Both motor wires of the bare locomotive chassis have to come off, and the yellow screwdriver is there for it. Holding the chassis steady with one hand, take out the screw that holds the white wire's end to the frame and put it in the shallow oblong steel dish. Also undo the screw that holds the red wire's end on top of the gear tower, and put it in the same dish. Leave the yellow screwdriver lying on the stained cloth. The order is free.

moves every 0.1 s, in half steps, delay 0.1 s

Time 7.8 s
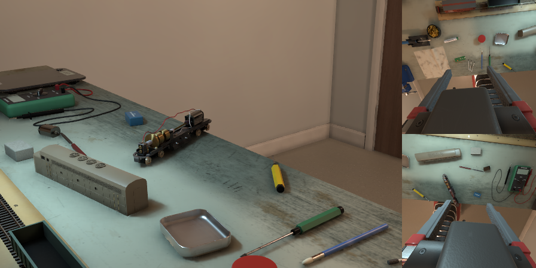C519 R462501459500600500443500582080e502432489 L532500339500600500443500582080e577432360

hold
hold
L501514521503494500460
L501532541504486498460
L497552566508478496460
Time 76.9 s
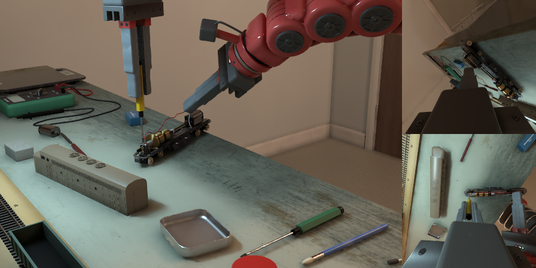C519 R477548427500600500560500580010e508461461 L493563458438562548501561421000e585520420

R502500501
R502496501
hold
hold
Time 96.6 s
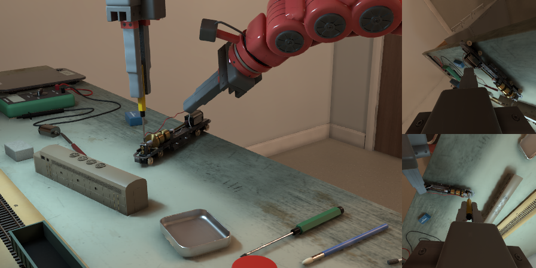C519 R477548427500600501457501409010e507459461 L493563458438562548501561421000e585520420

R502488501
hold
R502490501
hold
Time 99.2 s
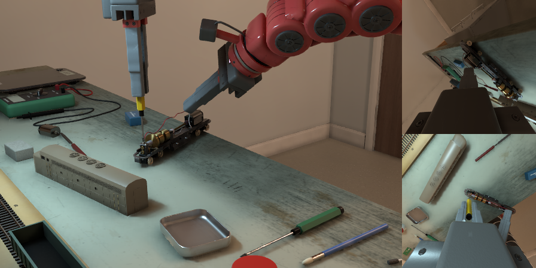C519 R477548427500600500538500592010e510466462 L493563458438562548501561421000e585520420

R503502502500600500500
R502502501502556501500
hold
hold
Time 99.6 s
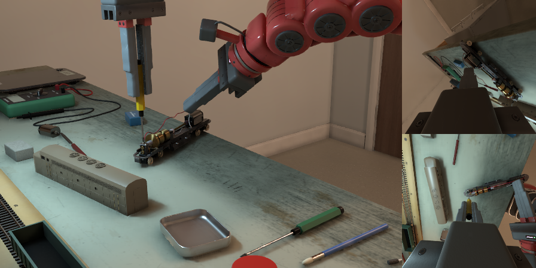C519 R477548427500600500579500561010e512470461 L493563458438562548501561421000e585520420

R503498500500502500500
hold
hold
hold
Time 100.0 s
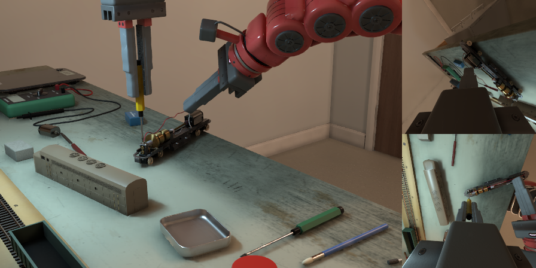C519 R477548427500600500581500559010e512471461 L493563458438562548501561421000e585520420

R502500501
hold
hold
hold
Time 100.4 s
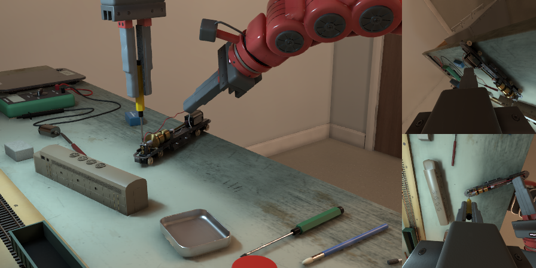C519 R477548427500600500581500559010e512471461 L493563458438562548501561421000e585520420

hold
R503498502
R503496502
hold
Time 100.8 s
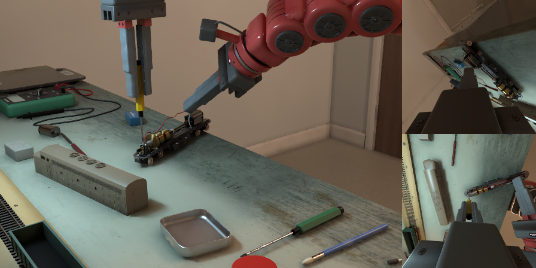C519 R477548427500600500581500559010e512471461 L493563458438562548501561421000e585520420

hold
hold
R503498500
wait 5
R502500501
hold
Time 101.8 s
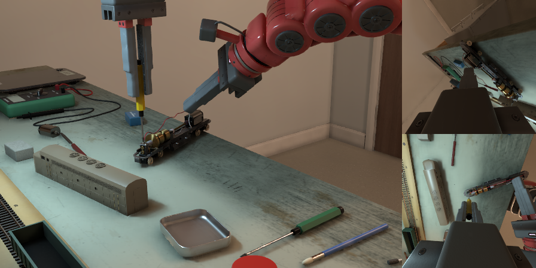C519 R477548427500600500581500559010e512471461 L493563458438562548501561421000e585520420

hold
R503500500
hold
hold
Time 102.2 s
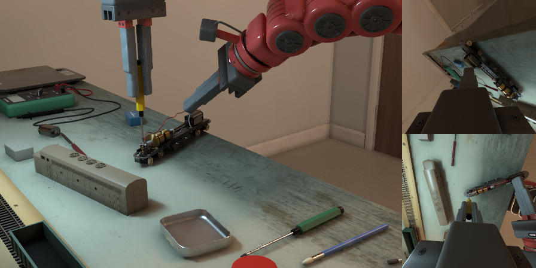C519 R477548427500600500581500559010e512471461 L493563458438562548501561421000e585520420

R502498501
R502496501
hold
hold
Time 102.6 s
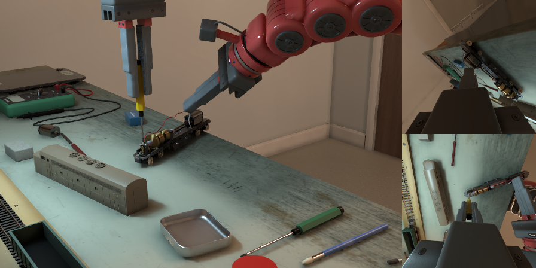C519 R477548427500600500581500559010e512471461 L493563458438562548501561421000e585520420

hold
R503498500
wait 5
R502500501
hold
hold
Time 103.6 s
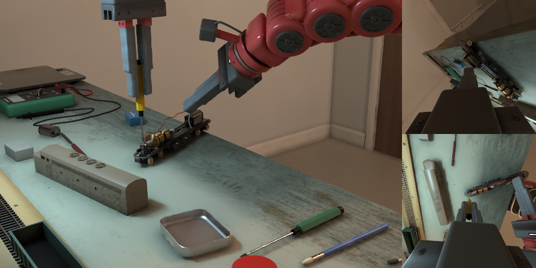C519 R477548427500600500581500559010e512471461 L493563458438562548501561421000e585520420

hold
hold
hold
R502500501500470500500
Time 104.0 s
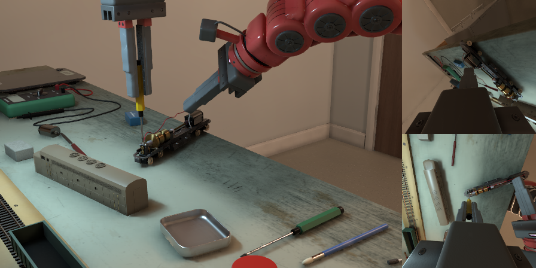C519 R477548427500600500581500559010e512471461 L493563458438562548501561421000e585520420

R502500501500442500500
R502500501500420500500
R502500501500412500500
R504500501500408500500
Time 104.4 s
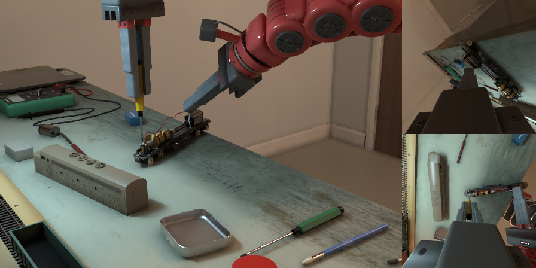C519 R477548427500600500559500581010e510467462 L493563458438562548501561421000e585520420

R504500501500406500500
R504500501500406500500
R504500501501412498500
R502500501501438498500
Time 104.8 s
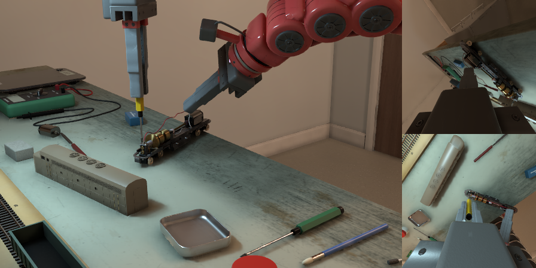C519 R477548427499600500517501599010e509463462 L493563458438562548501561421000e585520420

R502500501501466498500
R503500500500486500500
hold
R503500500
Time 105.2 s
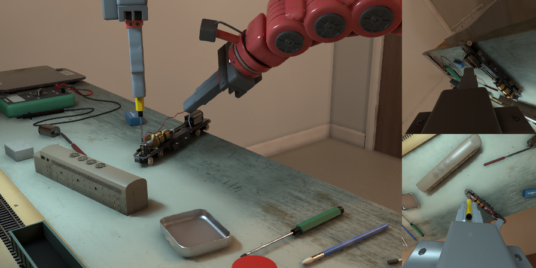C519 R477548427500600500490500599010e508462462 L493563458438562548501561421000e585520420

hold
hold
R503500500500484500500
R503500500500454500500
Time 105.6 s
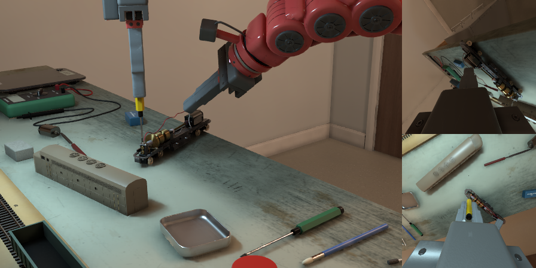C519 R477548427500600500489500599010e508462462 L493563458438562548501561421000e585520420

R503500500500430500500
R503500500500414500500
R503500500500410500500
R503500500500408500500
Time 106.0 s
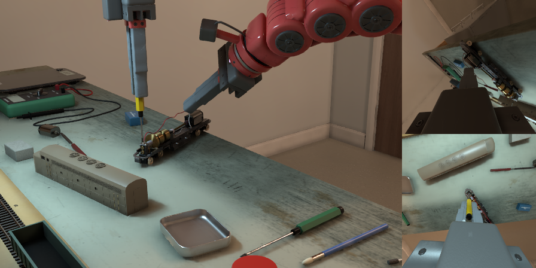C519 R477548427500600500459500591010e508461462 L493563458438562548501561421000e585520420

R503500500500408500500
R502500501500406500500
R502500501502424501500
R502500501502452501500
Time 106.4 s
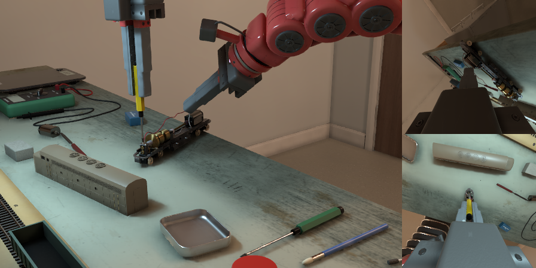C519 R477548427500600499419501559010e507460462 L493563458438562548501561421000e585520420

hold
hold
hold
hold
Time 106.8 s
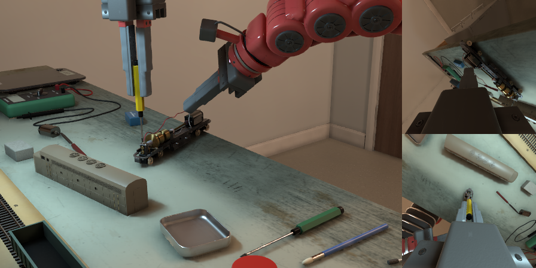C519 R477548427500600500409500540010e507460461 L493563458438562548501561421000e585520420

R503500500500472500500
R503500500500442500500
R503500500500420500500
R504500501500410500500
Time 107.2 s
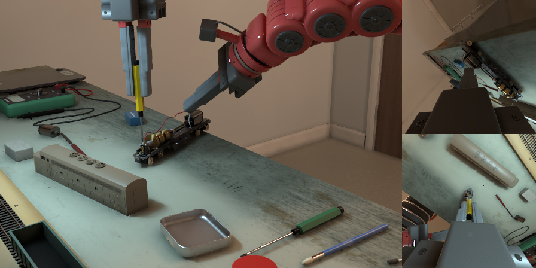C519 R477548427500600500403500523010e507459461 L493563458438562548501561421000e585520420

R503500502500408500500
R503500502500408500500
R502500501501408498500
R503500500501412498500
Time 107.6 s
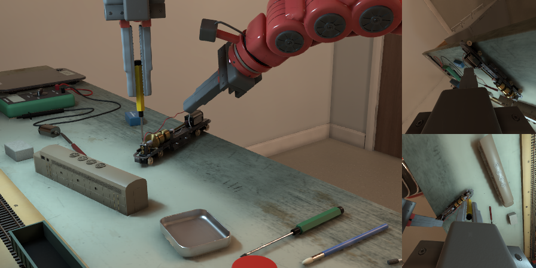C519 R477548427500600500404500472010e507459461 L493563458438562548501561421000e585520420

R503500500500436500500
R503500500500464500500
hold
hold
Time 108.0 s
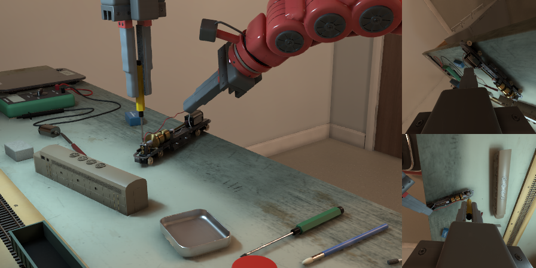C519 R477548427500600500419500442010e507459461 L493563458438562548501561421000e585520420

hold
hold
R504494501
R504488501
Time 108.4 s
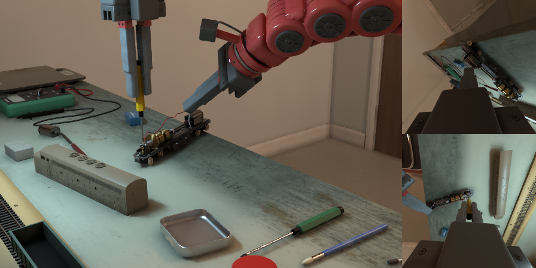C519 R477548427500600500419500441010e507459461 L493563458438562548501561421000e585520420

R502486501
hold
hold
hold
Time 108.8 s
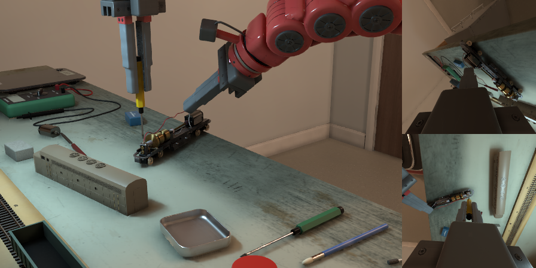C519 R477547427500600500419500441010e507458461 L493563458438562548501561421000e585520420

hold
R503502500
R503504500500498500500
R503504500500484500500
R502502501500472500500
R502500501500474500500
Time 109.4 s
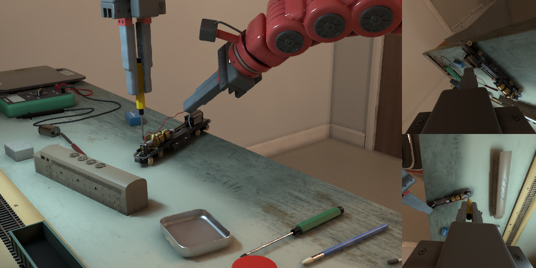C519 R477548427500600500420500439010e507459461 L493563458438562548501561421000e585520420

R502500501
hold
hold
hold
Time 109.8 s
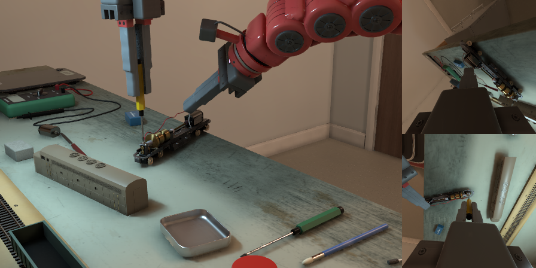C519 R477548427500600500428500431010e507459461 L493563458438562548501561421000e585520420

hold
R503500500
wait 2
R502500501
hold
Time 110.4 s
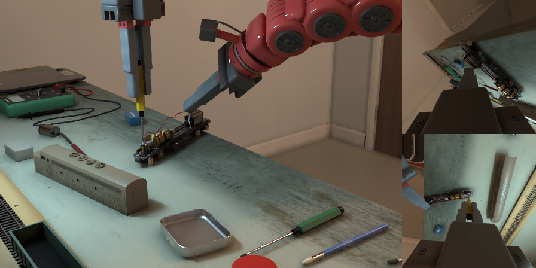C519 R477548427500600500428500431010e507459461 L493563458438562548501561421000e585520420

R502502501
hold
hold
hold
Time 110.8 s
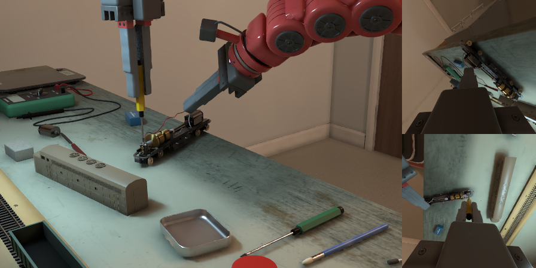C519 R477548427500600500428500431010e507459461 L493563458438562548501561421000e585520420

hold
hold
R502500501500496500500
R502500501500474500500
R502500501500450500500
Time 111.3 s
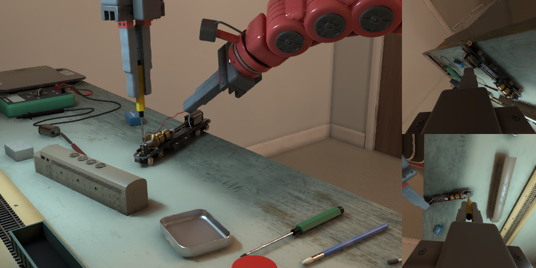C519 R477548427500600500429500430010e507459461 L493563458438562548501561421000e585520420

R502500501500432500500
R503500500502424501500
R502500501500422500500
R503500502500420500500
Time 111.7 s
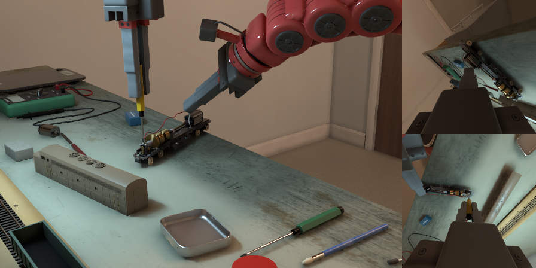C519 R477548427500600500458500409010e507459461 L493563458438562548501561421000e585520420

R503500502500420500500
R503500502499424502500
R502500501500446500500
R502500501500468500500
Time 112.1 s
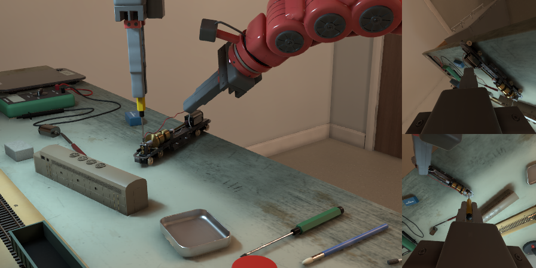C519 R477548427500600500500500400010e507459461 L493563458438562548501561421000e585520420

hold
hold
hold
hold
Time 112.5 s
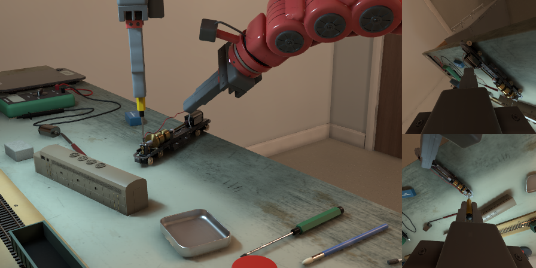C519 R477548427500600500509500400010e507459461 L493563458438562548501561421000e585520420

R502494501
R502488501
R502486501
hold
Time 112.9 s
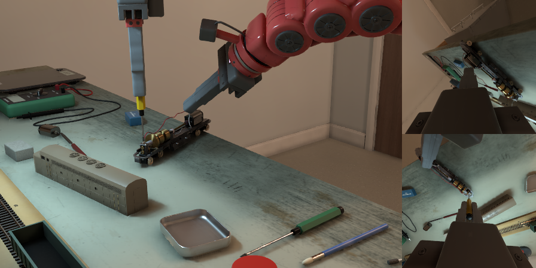C519 R477548427500600500509500400010e507459461 L493563458438562548501561421000e585520420

R503494500
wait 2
R503500500
R503504500500508500500
R502504501500544500500
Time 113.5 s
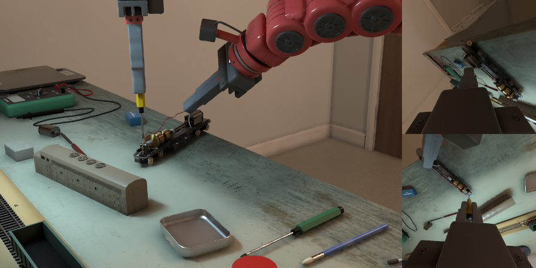C519 R477547427500600500509500400010e507458461 L493563458438562548501561421000e585520420

R502502501500586500500
R502500501500618500500
R503498500500632500500e500506497 Le497500500
R503498500502638501500
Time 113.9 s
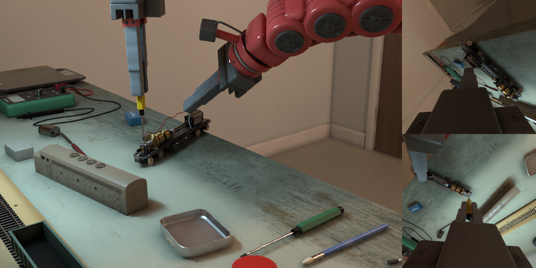C519 R477548427500600500472500404010e507458461 L493563458438562548501561421000e585520420

R503496500502640501500
R502498501500640500500
R502498501500640500500
R502498501500640500500e500508500 Le497500500
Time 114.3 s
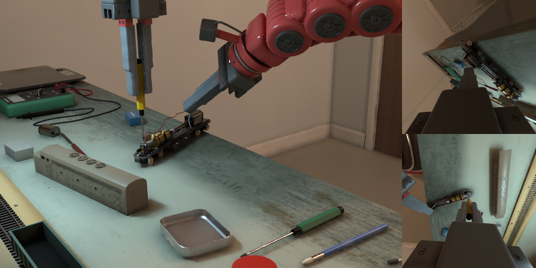C519 R477548427500600500413500451010e507458461 L493563458438562548501561421000e585520420

R503496500500640500500
R503498500500638500500
R503498500500638500500
R503498500500640500500
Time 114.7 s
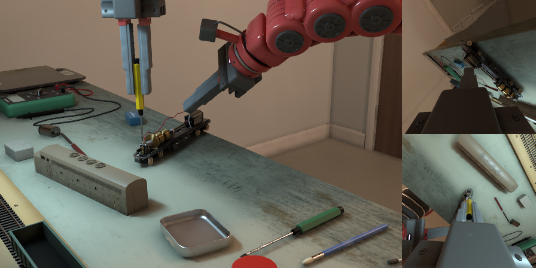C519 R477548427500600500404500527010e507459461 L493563458438562548501561421000e585520420

R503498500500640500500
R503498500500640500500e500514500
R502498501500632500500
R502498501500596500500
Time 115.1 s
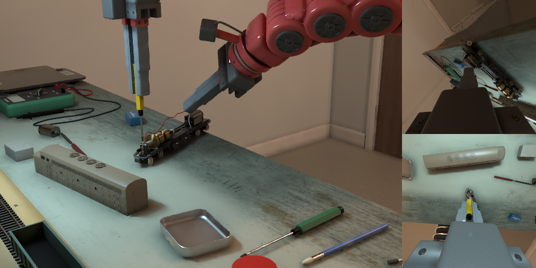C519 R477548427500600500451500587010e508460461 L493563458438562548501561421000e585520420

R500498500500554500500
hold
hold
hold
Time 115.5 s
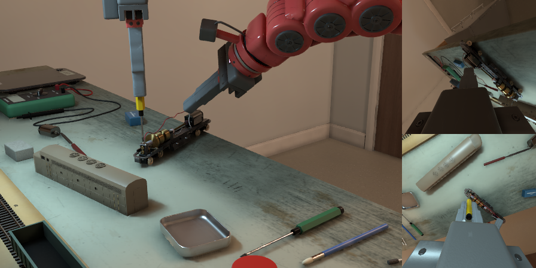C519 R477548427500600500490500600010e508461462 L493563458438562548501561421000e585520420

hold
hold
R502500501
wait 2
R503500500
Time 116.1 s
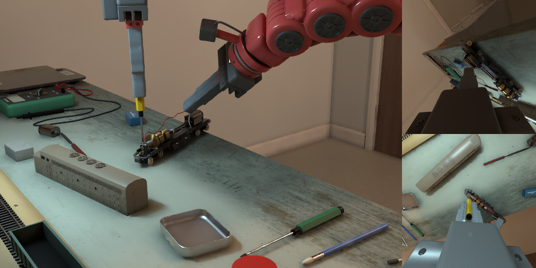C519 R477548427500600500491500600010e508461462 L493563458438562548501561421000e585520420

R503502500
hold
hold
hold
